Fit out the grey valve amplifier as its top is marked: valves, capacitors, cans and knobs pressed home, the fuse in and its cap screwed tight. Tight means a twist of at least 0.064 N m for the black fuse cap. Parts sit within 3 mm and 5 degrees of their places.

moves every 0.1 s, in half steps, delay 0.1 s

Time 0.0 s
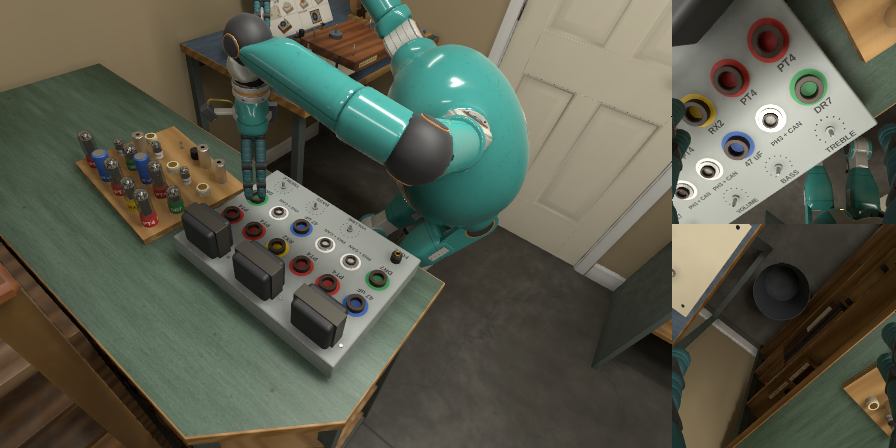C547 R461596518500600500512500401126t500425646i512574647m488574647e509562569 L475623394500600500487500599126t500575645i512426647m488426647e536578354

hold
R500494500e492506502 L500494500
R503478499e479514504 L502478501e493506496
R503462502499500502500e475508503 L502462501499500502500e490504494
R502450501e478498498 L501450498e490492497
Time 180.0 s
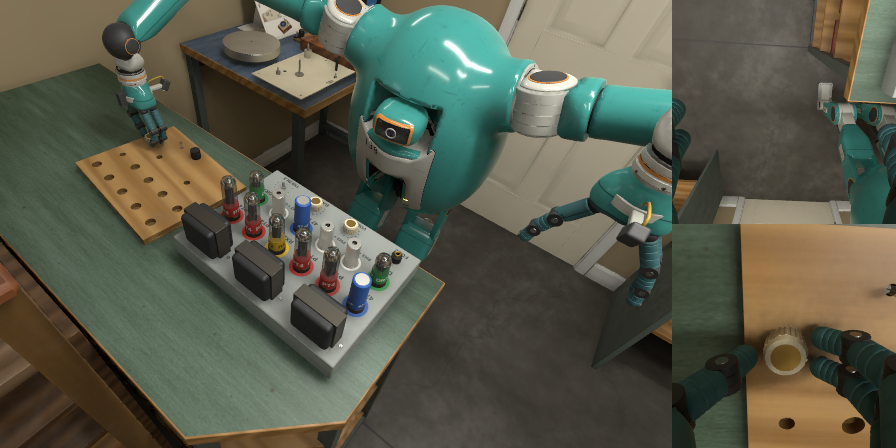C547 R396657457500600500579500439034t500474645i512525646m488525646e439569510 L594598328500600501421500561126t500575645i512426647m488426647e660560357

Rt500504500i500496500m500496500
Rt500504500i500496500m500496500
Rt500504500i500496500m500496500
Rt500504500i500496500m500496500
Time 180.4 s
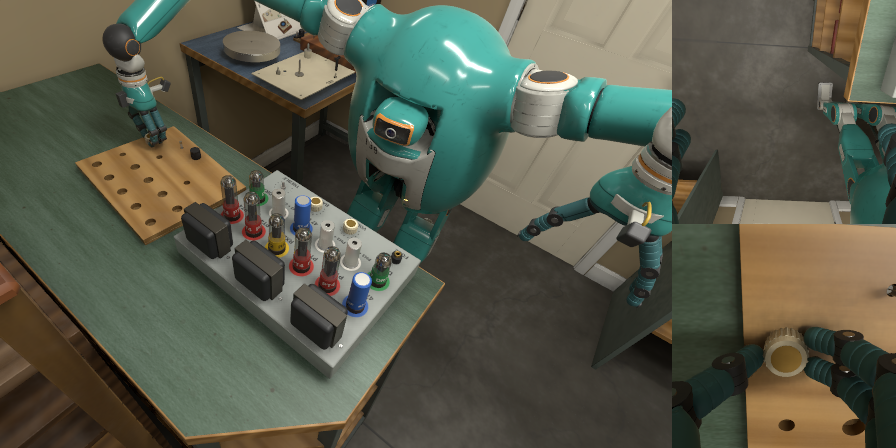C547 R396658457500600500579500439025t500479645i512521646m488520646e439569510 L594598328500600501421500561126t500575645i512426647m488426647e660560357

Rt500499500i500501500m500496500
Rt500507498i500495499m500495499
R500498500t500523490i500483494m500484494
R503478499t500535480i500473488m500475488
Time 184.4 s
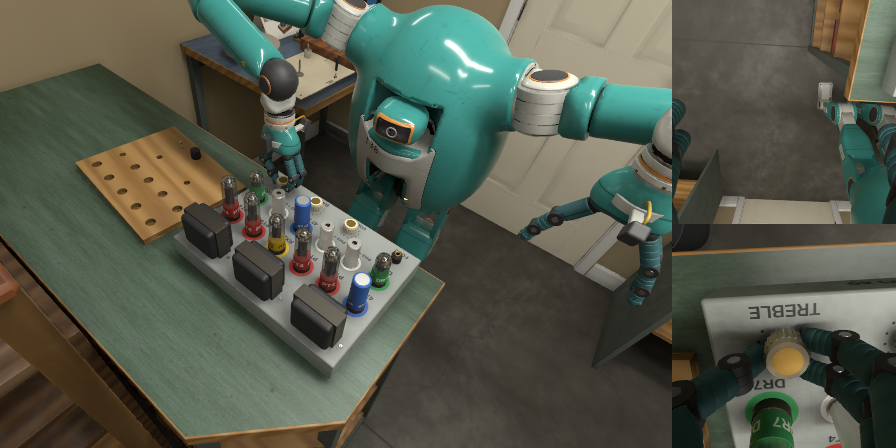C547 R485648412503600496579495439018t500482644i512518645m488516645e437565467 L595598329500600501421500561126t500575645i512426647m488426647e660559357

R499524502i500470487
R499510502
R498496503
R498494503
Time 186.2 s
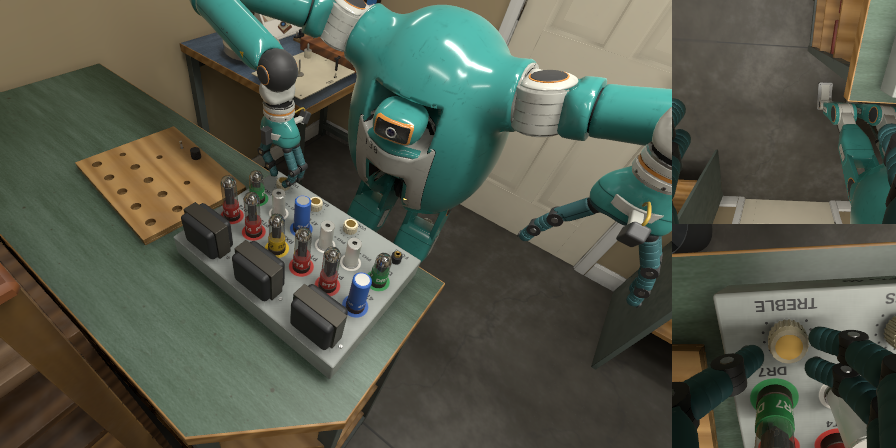C547 R484640412504600496579495439029t500477644i512525646m488522646e437561472 L594598328500600501421500561126t500575645i512426647m488426647e660560357

R434480537495498497500t500497501m500502501
R415498549495496497500t500497501i500501500m500502501
R406512556494496499500
R404516555494496499500m500501500
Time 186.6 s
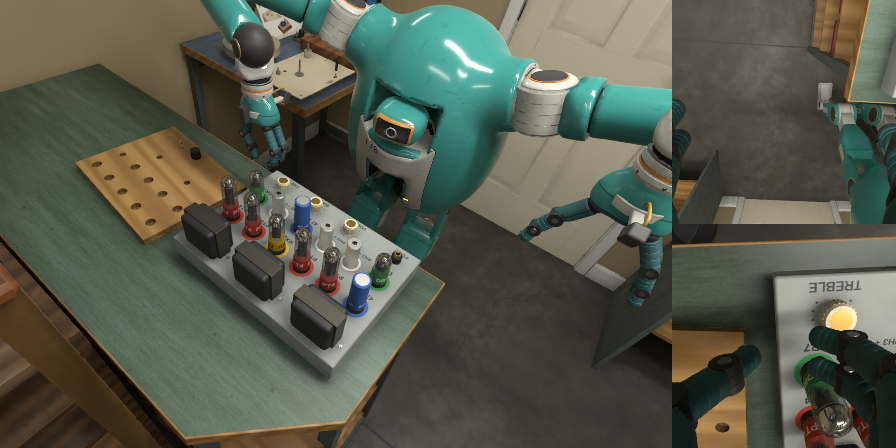C547 R469637421505600493580491441033t500475645i512525647m488525647e437562495 L594598328500600501421499561126t500575645i512426647m488426647e660560357

R405520553494496499500t500499500
R405520553494496499500
R408520552494496499500
R406518551494496499500
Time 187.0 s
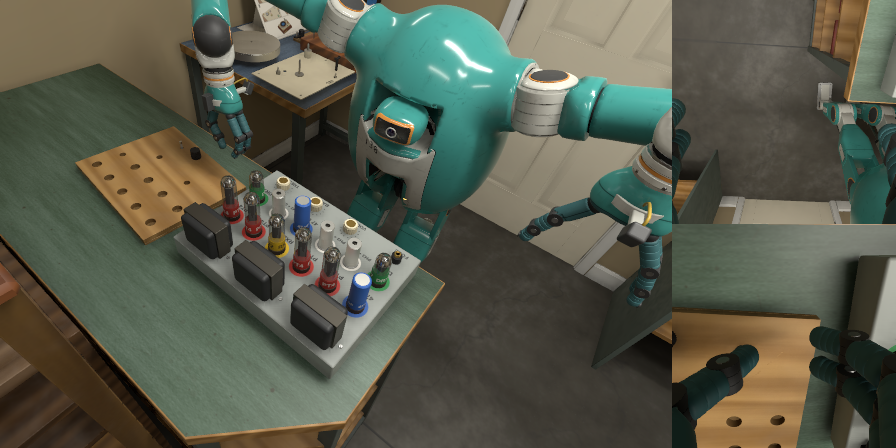C547 R449641433507599488581487443035t500474645i512525646m488525647e441564513 L594598328500600501421499561126t500575645i512426647m488426647e660560357

R405520553494496499500
R405520553493496500500
R408520552493496500500
R412522550494496499500
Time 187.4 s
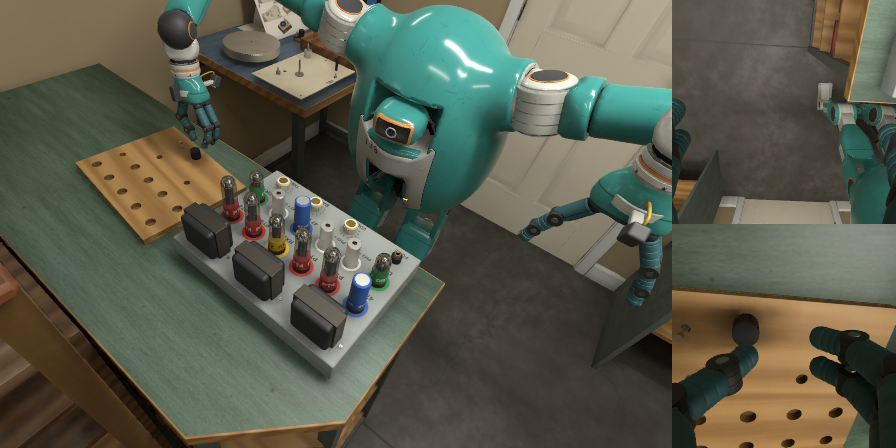C547 R428645444509598484583484446035t500473645i512525646m488525647e445565522 L594598328500600501421499561126t500575645i512426647m488426647e660560357

R433524539496496500500
R454520526497498501500
R477512512
hold
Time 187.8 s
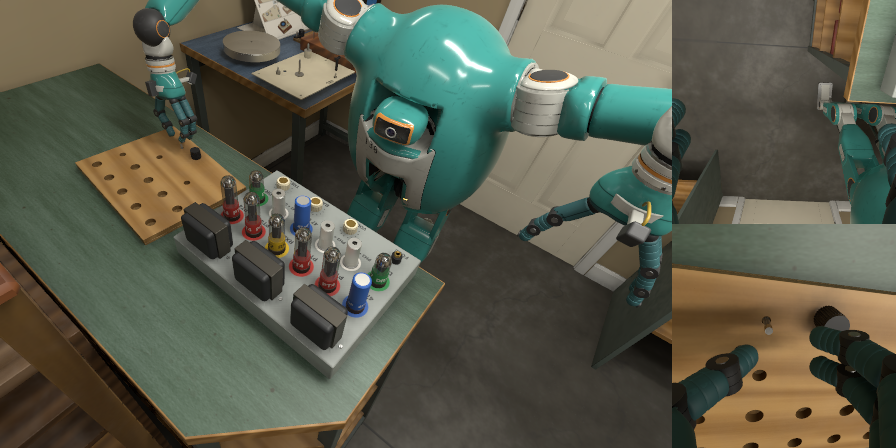C547 R415650452510598481583481448035t500473645i512525646m488525647e445565522 L594598328500600501421500561126t500575645i512426647m488426647e660560357

hold
hold
R500500500
R500502500t500504500i500496500m500496500
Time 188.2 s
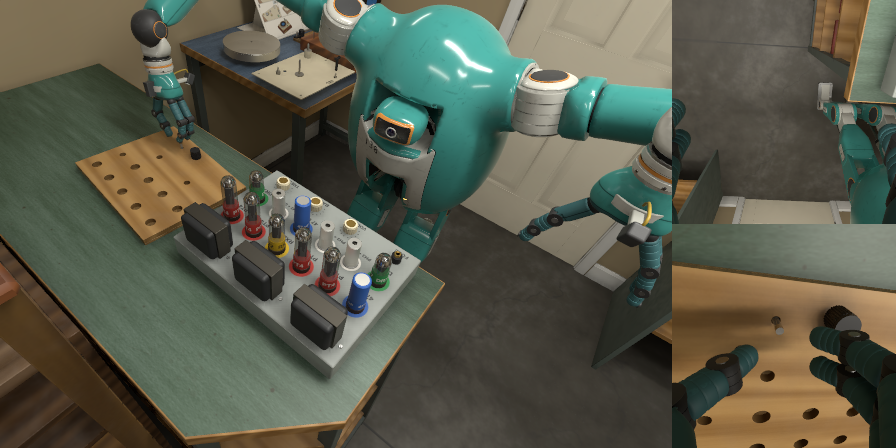C547 R415650452509598481584482448035t500473645i512525646m488525647e445565522 L594598328500600501421500561126t500575645i512426647m488426647e660560357

R502512501t500505500m500495500
R503524502i500496500m500495500
R503526499t500505500i500495500m500495500
R503524499t500505500m500495500
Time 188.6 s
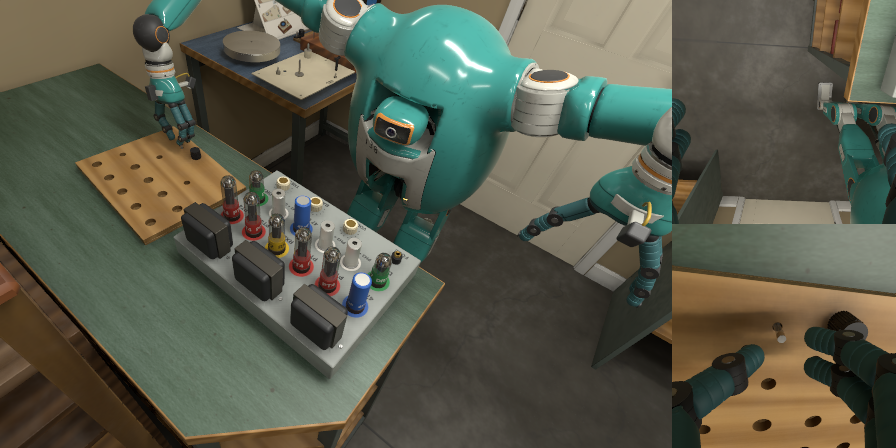C547 R416654452510598481584482448025t500479645i512521646m488520647e445566522 L594598328500600501421500561126t500575645i512426647m488426647e660560357

R500518500i500496500m500495500
R499514502t500505500i500495500m500495500
Rt500504500m500495500
Rt500504500i500495500m500495500
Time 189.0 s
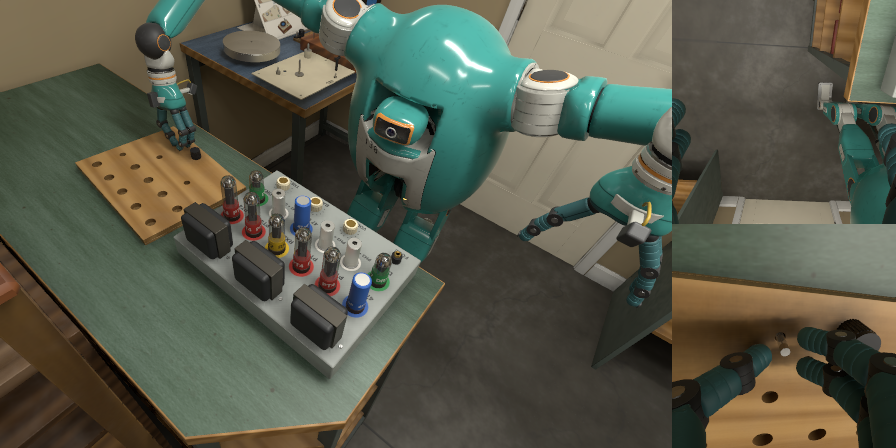C547 R415657452509598481584482448014t500484645i512516646m488515647e444567521 L594598328500600501421500561126t500575645i512426647m488426647e660560357

Rt500504500i500495500m500495500
Rt500504500i500495500m500495500
Rt500504500i500495500m500495500
Rt500504500i500495500m500495500
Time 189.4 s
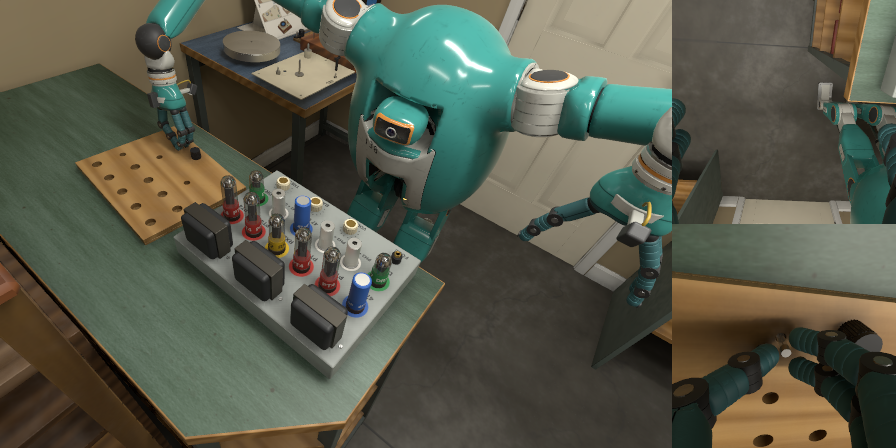C547 R415657452509598481584482448004t500489645i512510647m488509647e444567521 L594598328500600501421500561126t500575645i512426647m488426647e660560357

Rt500504500i500495500m500495500
Rt500505500i500495500
Rt500502499i500498499m500498499
Rt500502498i500497498
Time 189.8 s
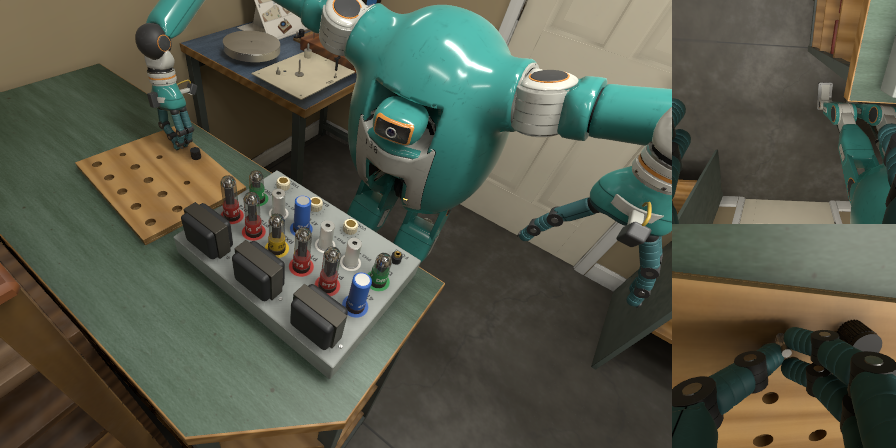C547 R415657452509598481584482448000t500492646i512508648m488505647e444567521 L594598328500600501421500561126t500575645i512426647m488426647e660560357

R500498500t500504498i500494498m500497499
R500478500i500495498
R501452498
R509428493
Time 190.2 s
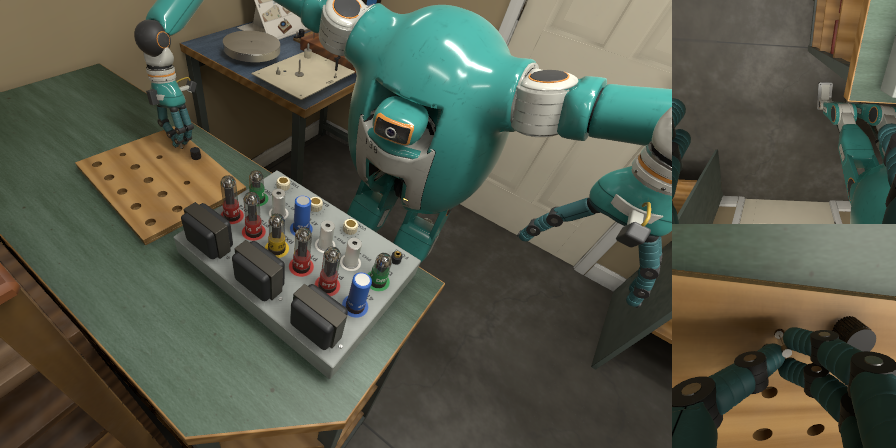C547 R415652452509598481584482448000t500492645i512508647m488503646e445566522 L594598328500600501421500561126t500575645i512426647m488426647e660560357

R522414487
R544422473
R563440456
R578460447500502500500
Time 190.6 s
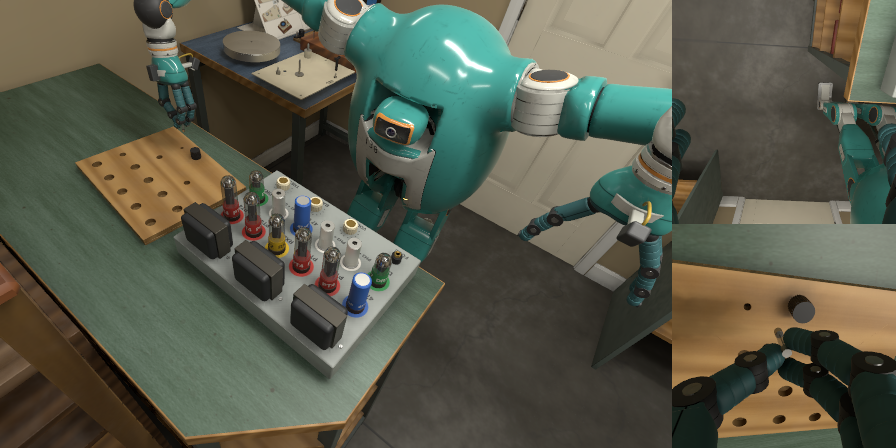C547 R424636446509598481584482448000t500492645i512508647m488503646e447563524 L594598328500600501421500561126t500575645i512426647m488426647e660560357

R586476442
R589486441499502497500
R587490440499502497500
R587488440
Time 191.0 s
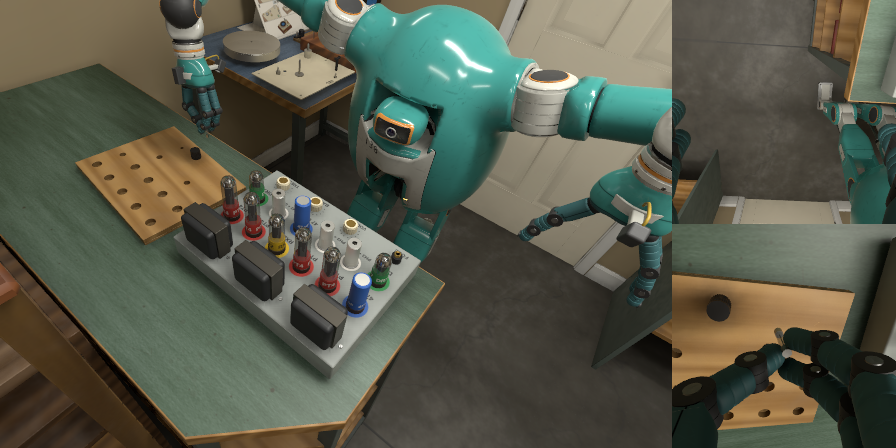C547 R443632433509598480583481447000t500492645i512508647m488503646e444564518 L594598328500600501421500561126t500575645i512426647m488426647e660560357

R587488440500502500500e477496442
R588490443
R587488440498502499500
R589488441
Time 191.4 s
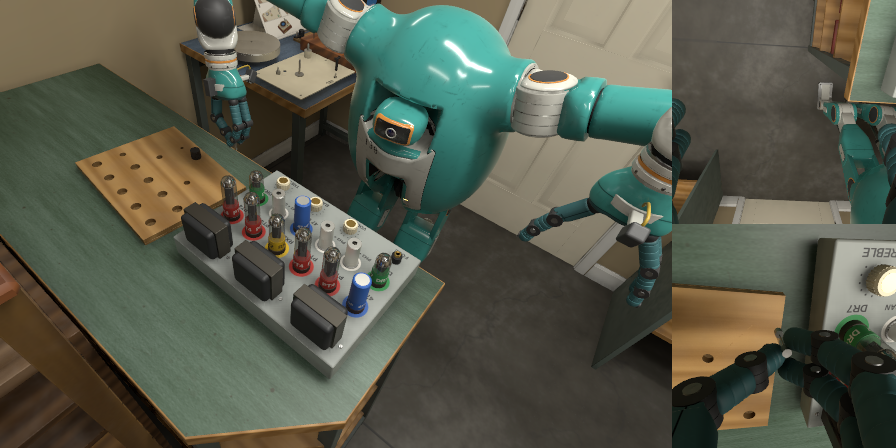C547 R462629420509598480582481446000t500492645i512508647m488503646e438563504 L594598328500600501421500561126t500575645i512426647m488426647e660560357

R587488440500502500500
R589490441501502498500
R587488440499504497500e500488395
R587488440
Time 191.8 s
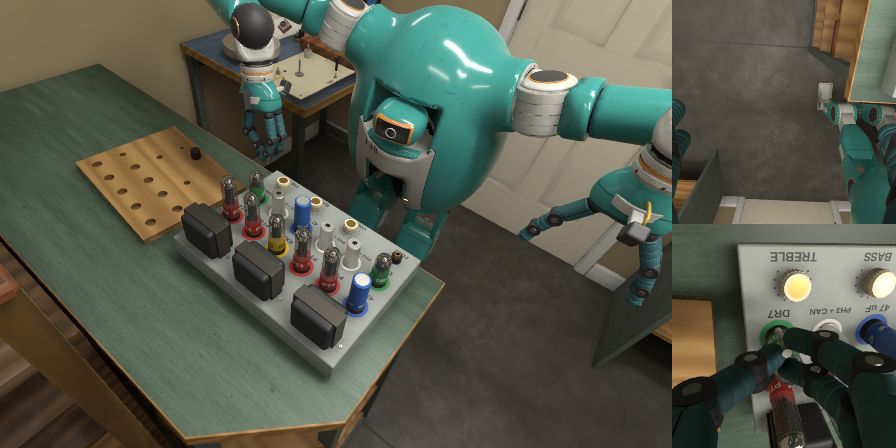C547 R481627408509598480581481444000t500492645i512508647m488503646e436562482 L594598328500600501421500561126t500575645i512426647m488426647e660560357

R589488441
R589490441500502500500
R587490440
R587490440498502499500e545482397
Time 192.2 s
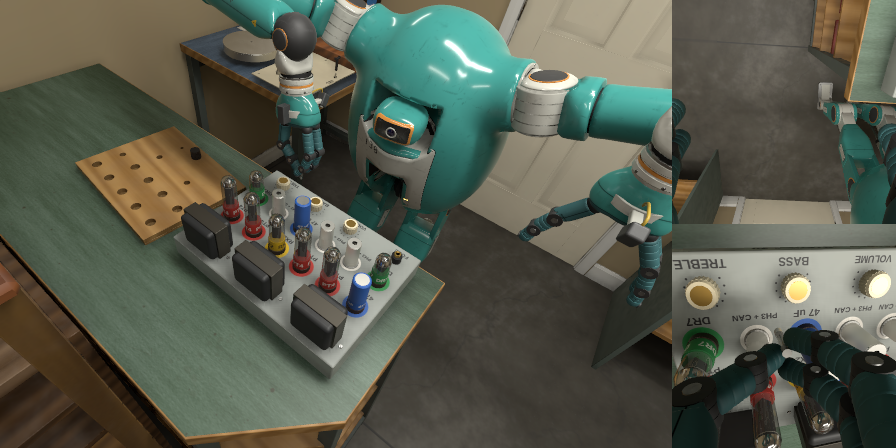C547 R500624394509598480580481443000t500492645i512508647m488503646e441559457 L594598328500600501421500561126t500575645i512426647m488426647e660560357

R587488440498502499500
R587488440
R589490441500502500500
R589488441
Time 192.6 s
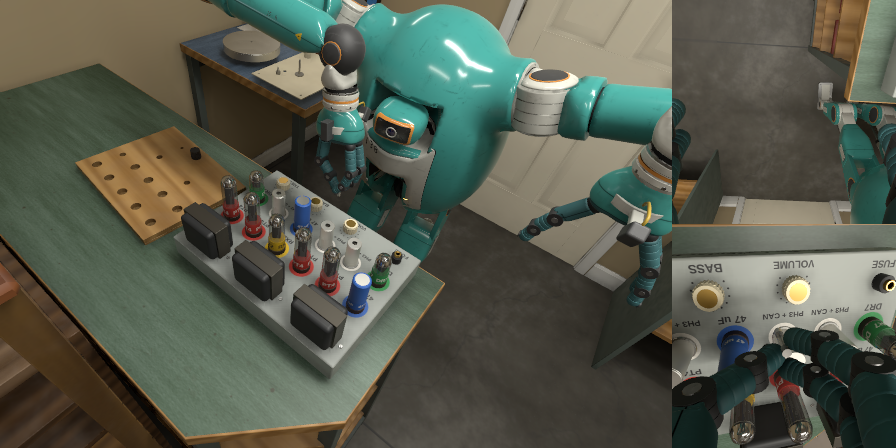C547 R519622381508598480579481442000t500492645i512508647m488503646e454556437 L594598328500600501421500561126t500575645i512426647m488426647e660560357

R586490442498502499500e572490426
R586500442e575494433
R585514444499502497500e578506435
R570536453
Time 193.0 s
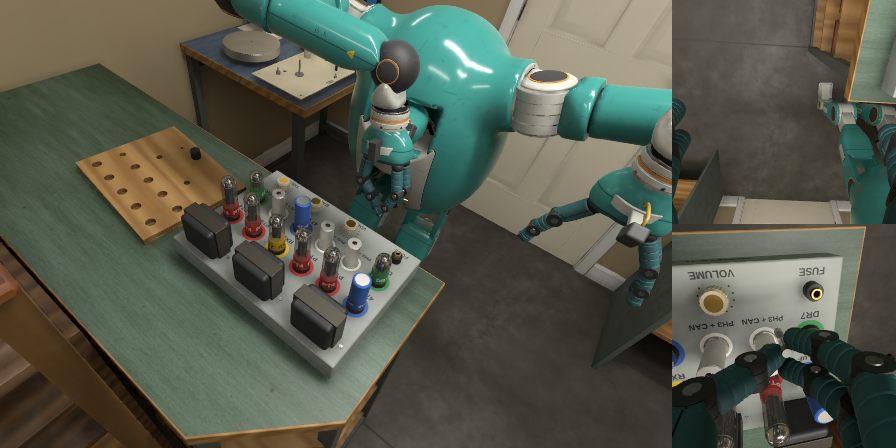C547 R537622369509598480578481441000t500492645i512508647m488503646e471556421 L594598328500600501421500561126t500575645i512426647m488426647e660560357

R548558466498502499500
R525560482
R509550493
R500528500
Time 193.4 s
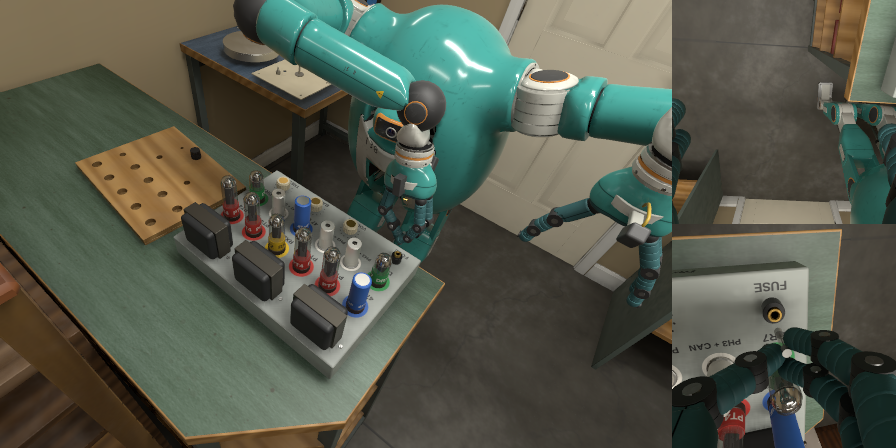C547 R544634364509597479578480440000t500492645i512508647m488503646e477563415 L594598328500600501421500561126t500575645i512426647m488426647e660560357

hold
hold
hold
R500504500501500498500
R502510501500500496500
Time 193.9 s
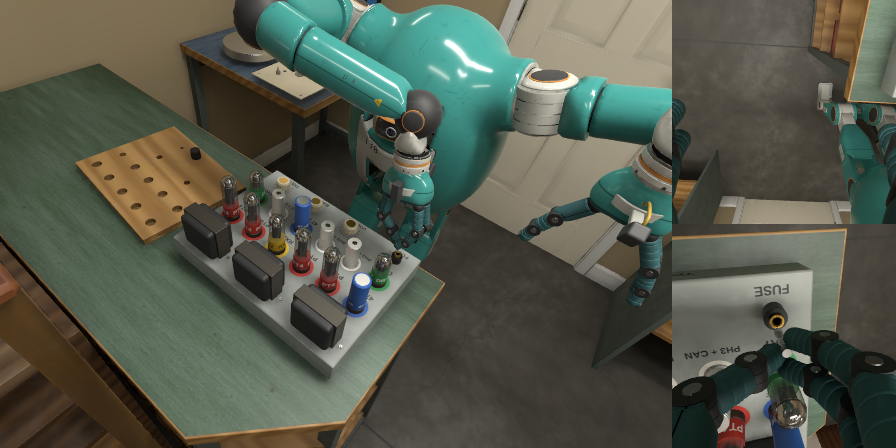C547 R544635364509597479578480440000t500492645i512508647m488503646e477564415 L594598328500600501421500561126t500575645i512426647m488426647e660560357

R503512499500500496500
R503512499500500496500
hold
hold
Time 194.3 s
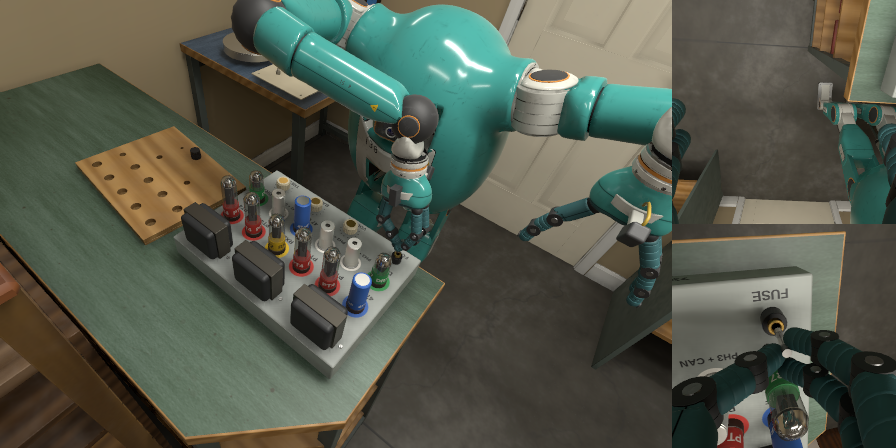C547 R545637364512597479577478440000t500492645i512508647m488503646e476566414 L594598328500600501421500561126t500575645i512426647m488426647e660560357

hold
R499502502
R497506501
R498508499
R500510500
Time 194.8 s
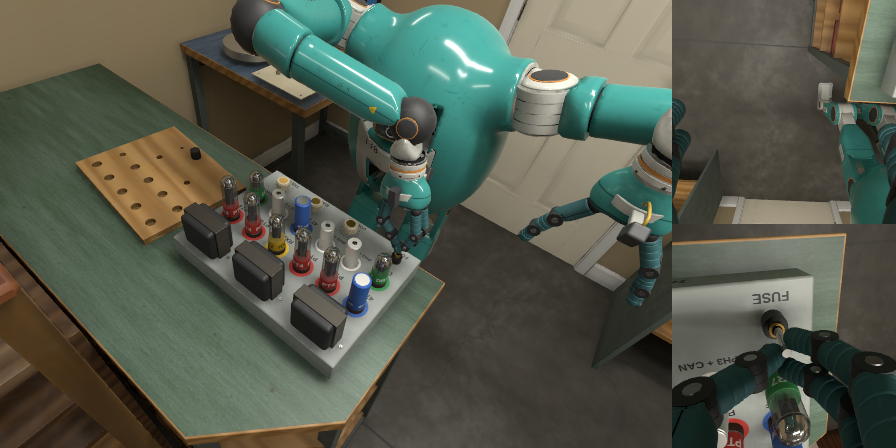C547 R544638364512597479577478440000t500492645i512508647m488503646e475566414 L594598328500600501421500561126t500575645i512426647m488426647e660560357

R500514500
R500516500
R500518500
R500516500
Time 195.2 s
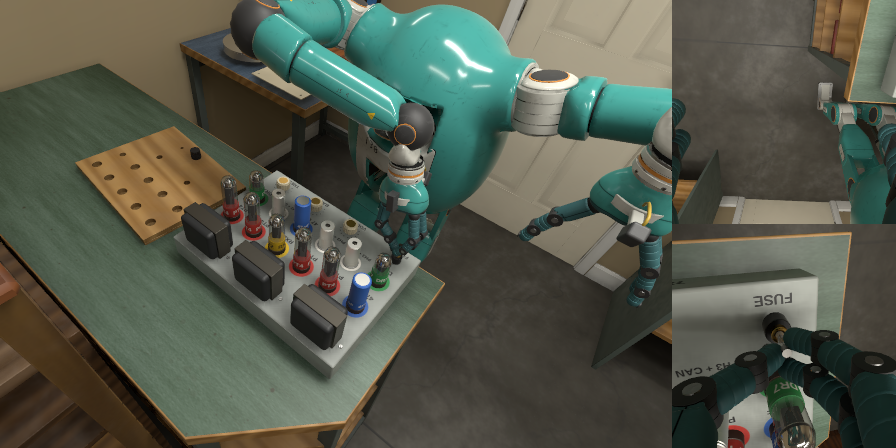C547 R544641364512597479577478440000t500492645i512508647m488503646e475568414 L594598328500600501421500561126t500575645i512426647m488426647e660560357

R500510500
hold
hold
Rt500502499
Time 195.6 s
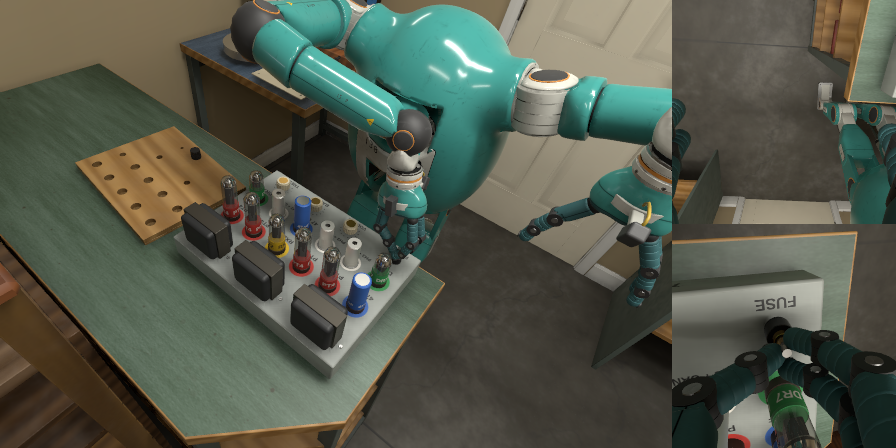C547 R544643364512597479577478440000t500492645i512508647m488503646e475569414 L594598328500600501421500561126t500575645i512426647m488426647e660560357

Rt500501500i500499500m500499500
Rt500499500i500501500m500501500
Rt500498500i500502500m500503500
Rt500497500i500503500m500504500
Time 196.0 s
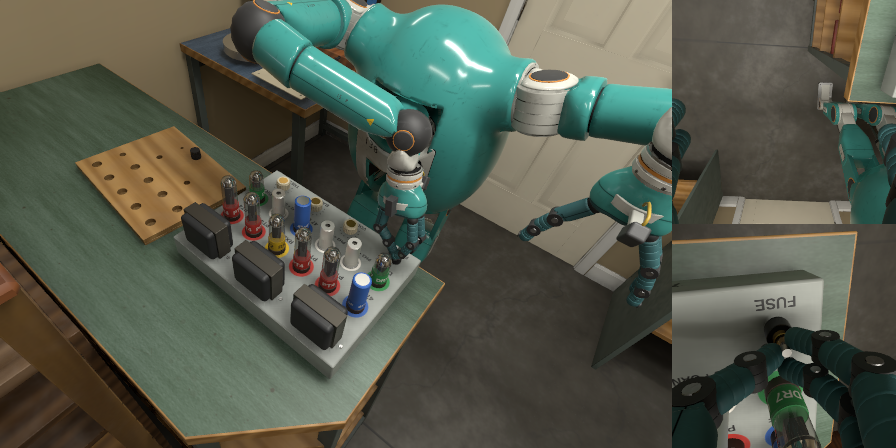C547 R544643364512597479577478440000t500491646i512509647m488503646e475569414 L594598328500600501421500561126t500575645i512426647m488426647e660560357

Rt500495500i500504500m500505500
Rt500489500i500510500m500514501
Rt500491500
Rt500494500i500506499m500510500
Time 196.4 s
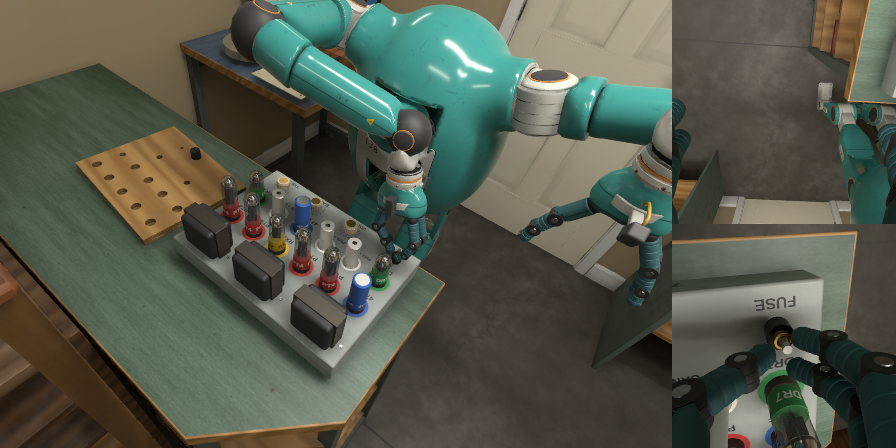C547 R544643364512597479577478440017t500482646i512517647m488514647e475569414 L594598328500600501421500561126t500575645i512426647m488426647e660560357

hold
hold
hold
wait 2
R502478501t500492500i500508500m500509500e502480504
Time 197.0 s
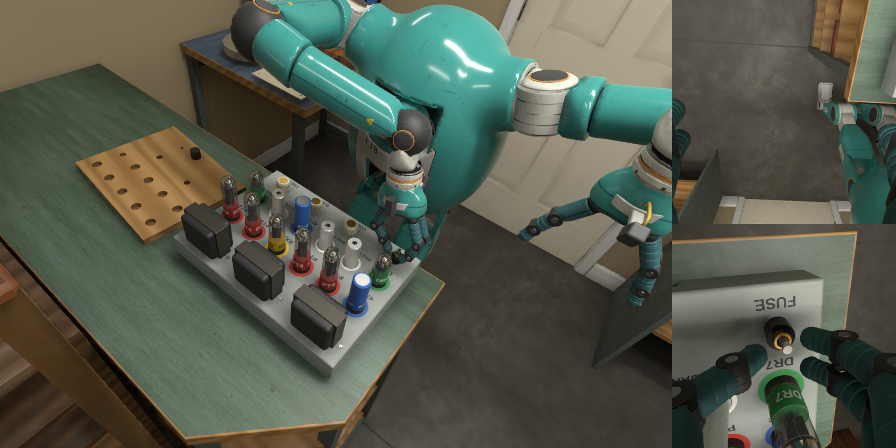C547 R544643364512597479577478440022t500480646i512519646m488519646e475569414 L594598328500600501421500561126t500575645i512426647m488426647e660560357

R499452502t500490500i500509500m500510500
R489430507t500492500
R473426519502500501500
R449438535503500502500i500502500
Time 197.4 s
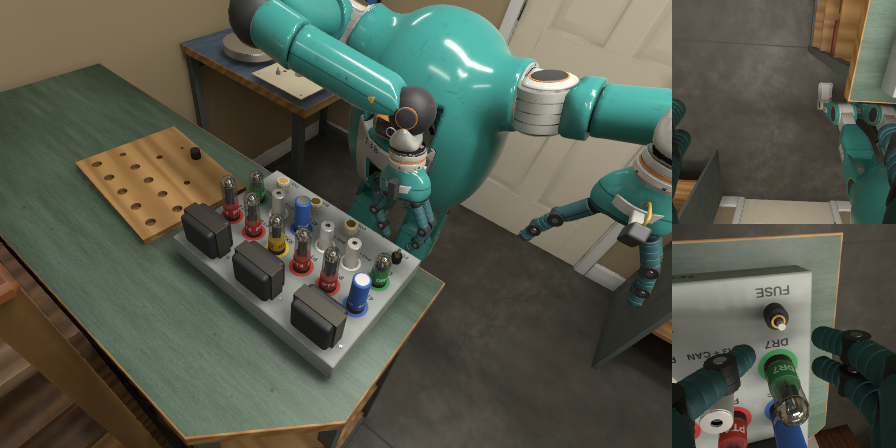C547 R542630366512597479577478440040t500471646i512528646m488528646e473561418 L595598328500600501421499561126t500575645i512426647m488426647e660559357

R429458549503500502500e440472553
R418480556505500503500e433482562
R414496558505500503500e431496566
R414504558505500503500e435500570
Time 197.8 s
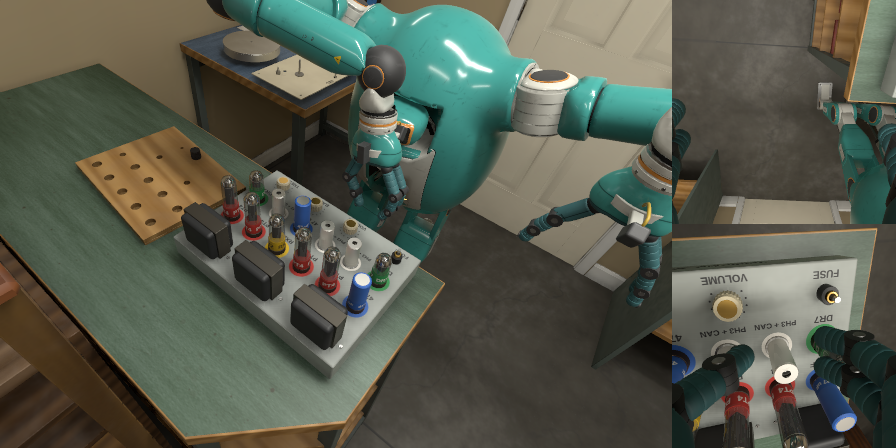C547 R525624377510598482577481440041t500471646i512528646m488529646e459557430 L594598328500600501421499561126t500575645i512426647m488426647e660559357

R411506559505500503500e437504574
R411502559505500503500e443502580
R411506559507500504500e446506582
R412504557505500503500e455504587
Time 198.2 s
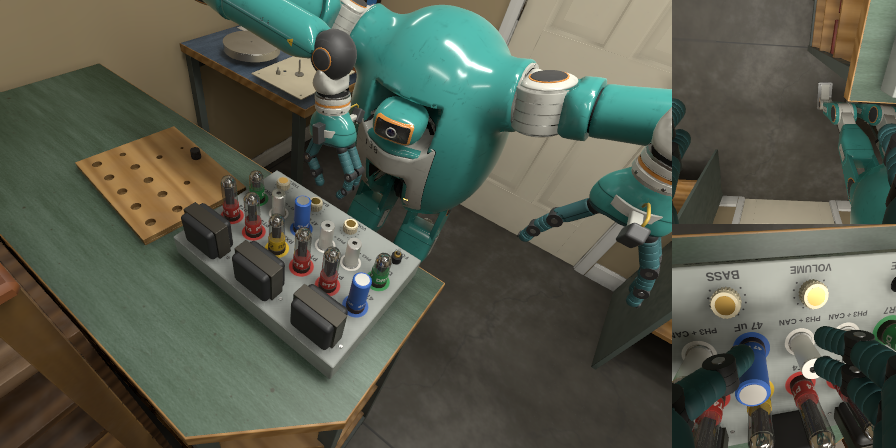C547 R506625390508599485578484439041t500471646i512528646m488529646e446558448 L594598328500600501421499561126t500575645i512426647m488426647e660560357

R414506558505500503500e460506590
R413506560505500503500e468504593
R413506560507500504500
R411506559
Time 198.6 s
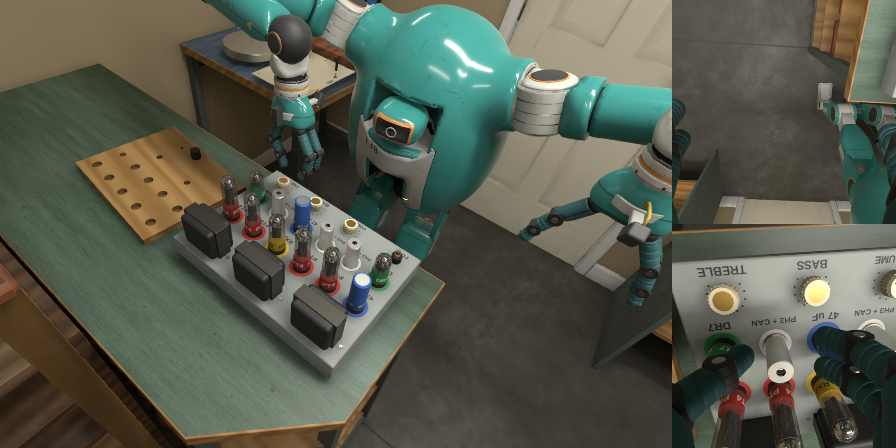C547 R487627403506599489578488438041t500471646i512528646m488529646e438560468 L594598328500600501421499561126t500575645i512426647m488426647e660560357

R412504557505500503500
R411506559505500503500
R414504558505500503500
R411504559505500503500
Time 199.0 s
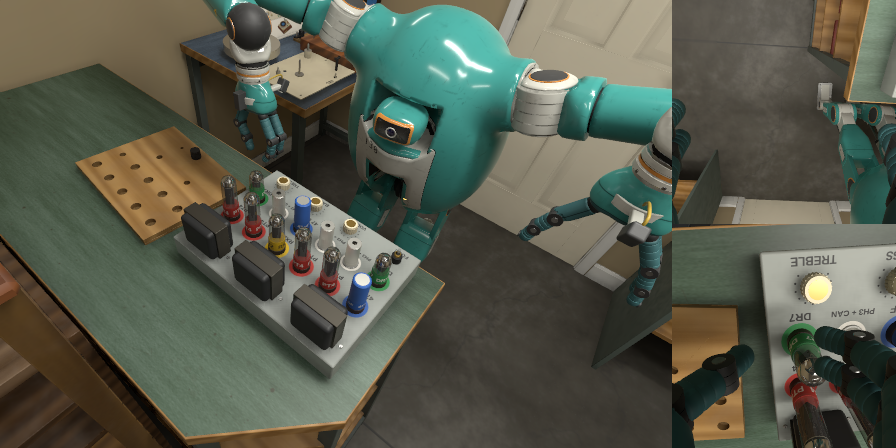C547 R468627416505600492578491438041t500471646i512528646m488529646e436562489 L594598328500600501421499561126t500575645i512426647m488426647e660560357

R411506559505500503500
R414506558505500503500
R414504558505500503500
R412506557505500503500
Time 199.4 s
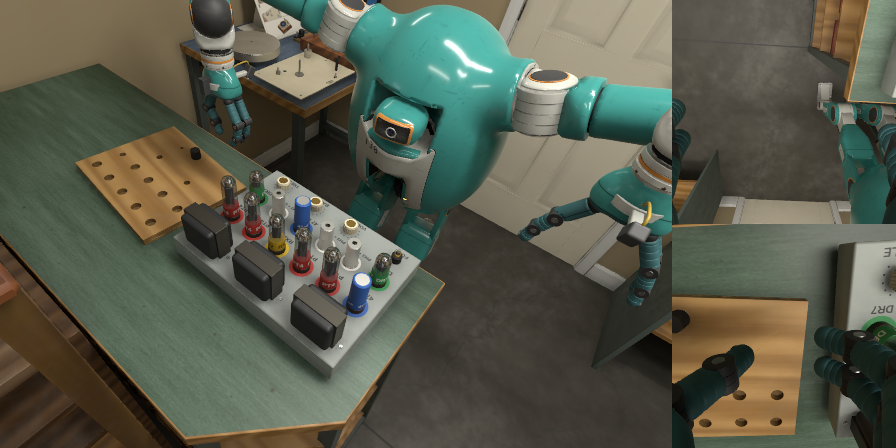C547 R449629429503600495578495438041t500471646i512528646m488529646e439563505 L594598328500600501421499561126t500575645i512426647m488426647e660560357

R412512557507500504500
R416524555
R424540550504500505500
R442562538
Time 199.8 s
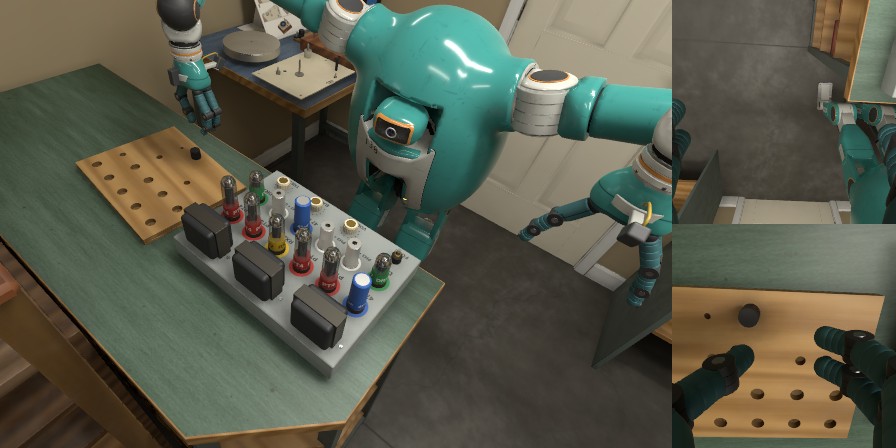C547 R431634441501600499579499438041t500471646i512528646m488529646e442564515 L594598328500600501421499561126t500575645i512426647m488426647e660560357

R466576522e498508499
R485572510
R496554502
R502532501
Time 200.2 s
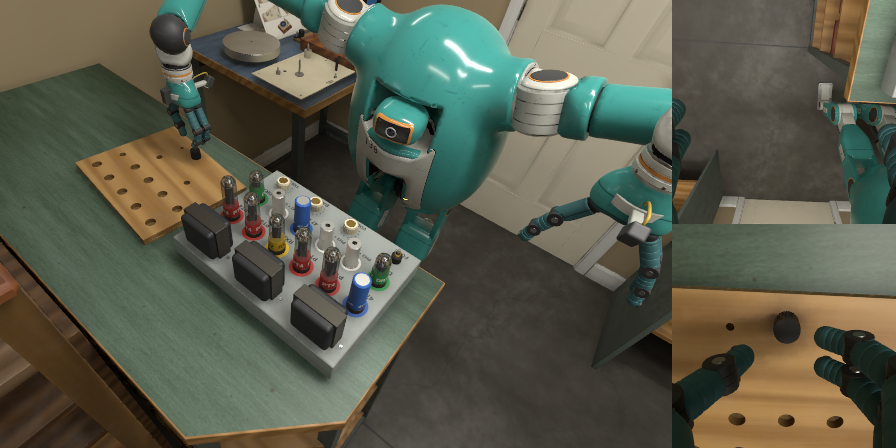C547 R427648445500600500579500438041t500471646i512528646m488529646e441566514 L594598328500600501421500561126t500575645i512426647m488426647e660560357

R501508498500500500500
hold
hold
R500512500t500505500i500496500m500496500
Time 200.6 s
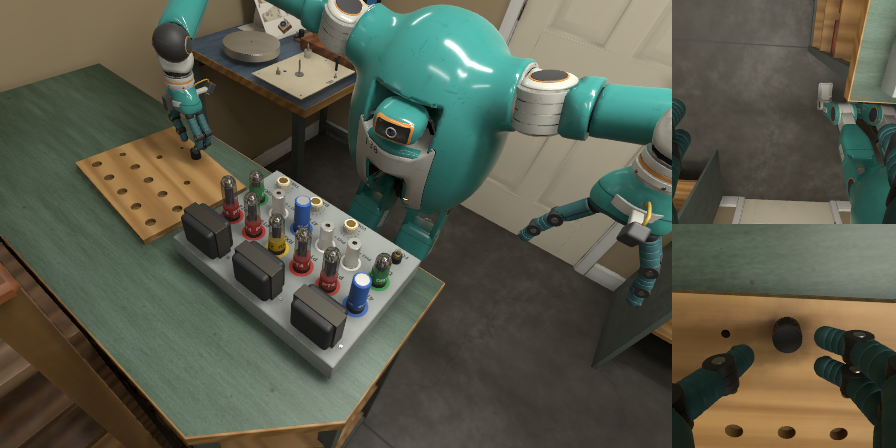C547 R427649444500600500579500438041t500471646i512528646m488529646e441567514 L594598328500600501421500561126t500575645i512426647m488426647e660560357

R503524499t500506500i500495500m500495500
R502528501
R502524501t500506500i500495500m500495500
R500518500t500506500i500495500m500495500
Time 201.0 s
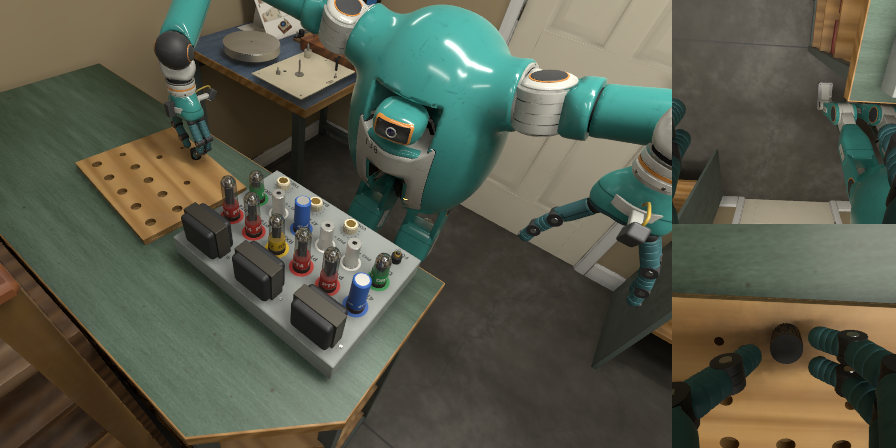C547 R427655445500600500579500438030t500477646i512523646m488524646e440568512 L594598328500600501421500561126t500575645i512426647m488426647e660560357

R500514500t500506500
Rt500506500i500495500m500495500
R500502500t500506500i500495500m500495500
Rt500506500
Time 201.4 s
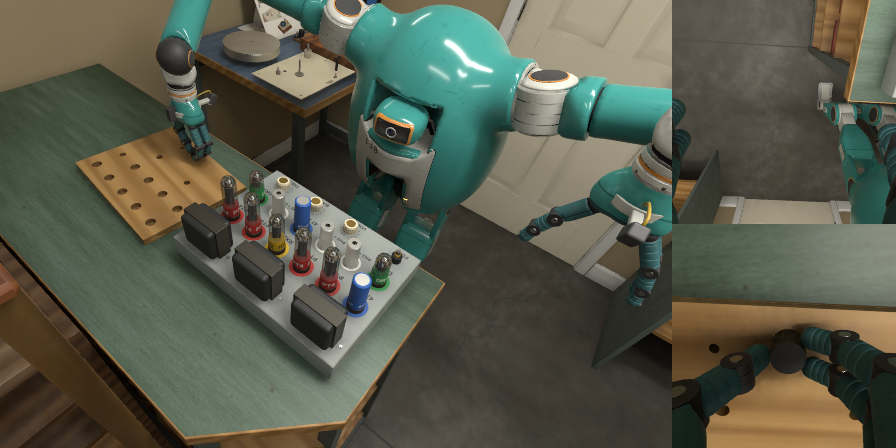C547 R427656445500600500579500438017t500484646i512519647m488518646e439569512 L594598328500600501421500561126t500575645i512426647m488426647e660560357

Rt500500499i500501500m500495500
Rt500500499m500498500
Rt500507498i500495499m500497499
Rt500512496i500491498m500495498
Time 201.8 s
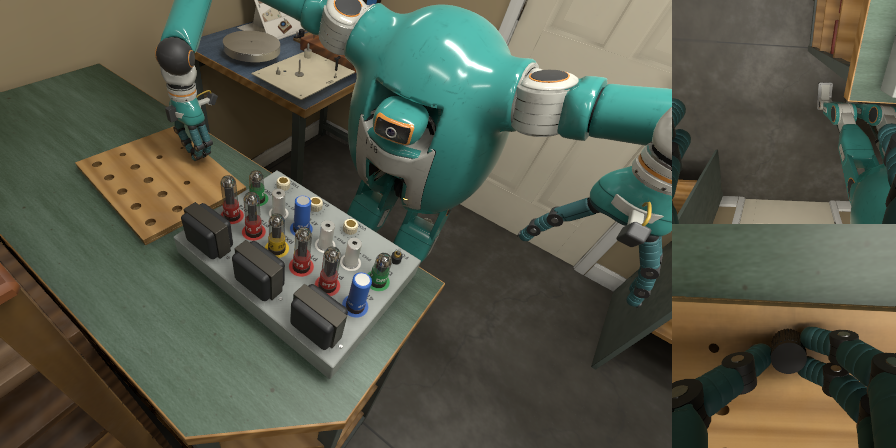C547 R427656444500600500579500438016t500484646i512519647m488516647e439569512 L594598328500600501421500561126t500575645i512426647m488426647e660560357

Rt500510497i500493498m500496498
R500496500t500510496i500492497m500493497
R500476500i500491497
R501448498
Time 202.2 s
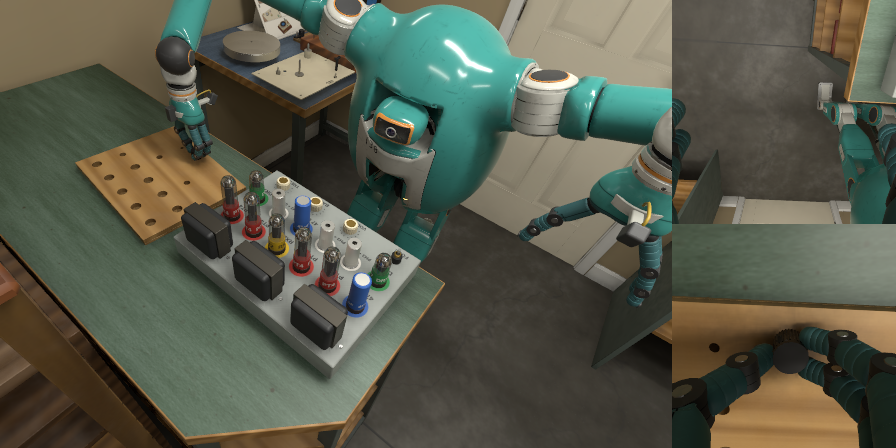C547 R427654444500600500579500438014t500486646i512518647m488516646e440568512 L594598328500600501421500561126t500575645i512426647m488426647e660560357

R507422497500498500500
R518408490500494500500
R541416473501488498500t500511496i500491497
R566436456501480498500t500512495i500490496m500492497
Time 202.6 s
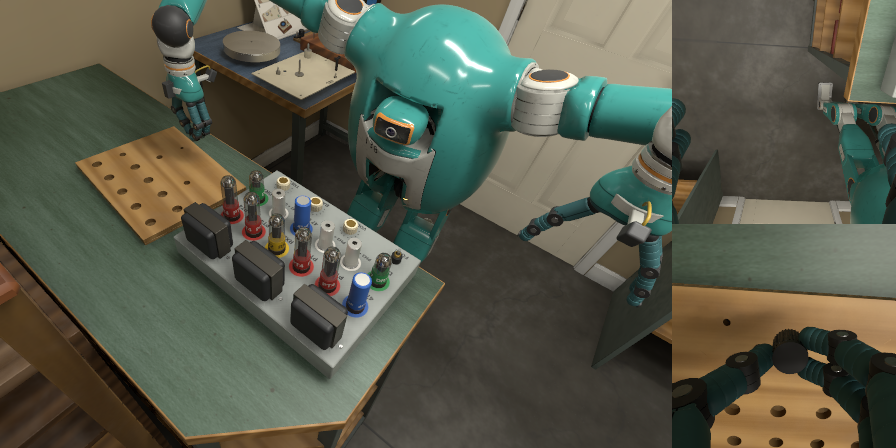C547 R431637442500600500581500442014t500486646i512518647m488516646e442564514 L594598328500600501421500561126t500575645i512426647m488426647e660560357

R581460441503476499500t500513494i500489496m500491497e484492449
R588480438501474498500e482492436
R592490436501472498500e480492428
R593492437501472498500i500488496
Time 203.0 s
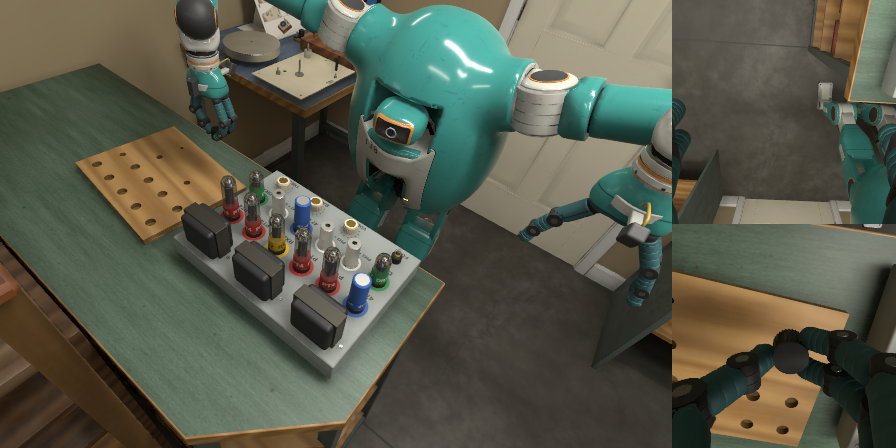C547 R450631429501600501591500459013t500487645i512518647m488516646e438563501 L594598328500600501421500561126t500575645i512426647m488426647e660560357

R593494437499472497500
R592494439499472497500
R593494437498472499500
R592494436498472499500e507494395
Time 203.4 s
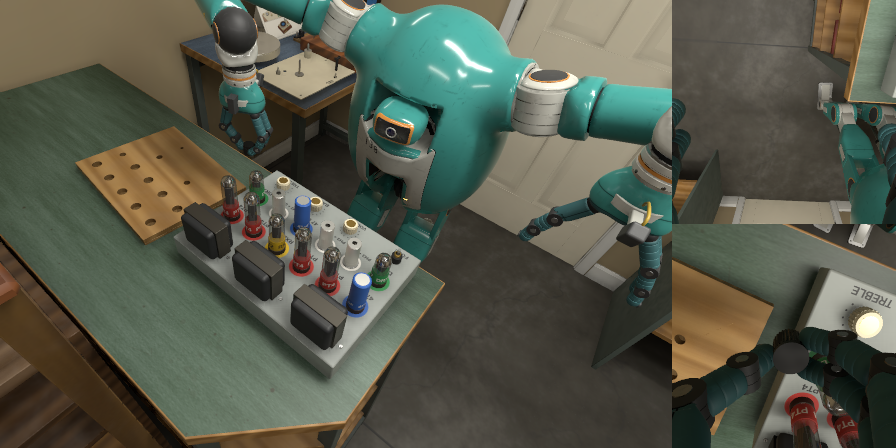C547 R470629415501600501598499479013t500487645i512518647m488516646e436563480 L594598328500600501421500561126t500575645i512426647m488426647e660560357

R592494436499474497500e517488394
R592494439501474498500
R593492437499472497500
R593494437499472497500
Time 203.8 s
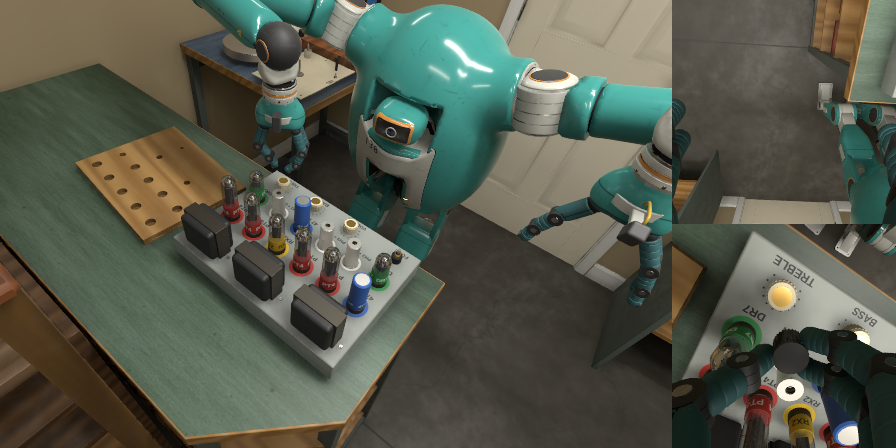C547 R490628401502600501600498499013t500487645i512518647m488516646e441561457 L594598328500600501421500561126t500575645i512426647m488426647e660559357

R591494438499472497500
R592492436498472499500e555496405
R593492437498472499500e563494410
R592494439499472497500e567500414
